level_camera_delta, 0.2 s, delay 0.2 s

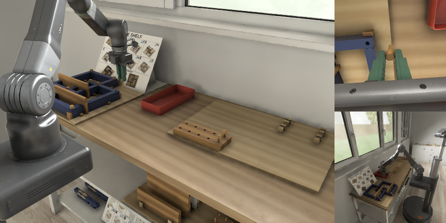R -209 476 1305, 1 100 0, 77 -1 -64, 15. Base. Camera 609, 0 44 90, 100 0 0

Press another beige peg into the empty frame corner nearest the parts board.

R462518535501500500485 B500500500
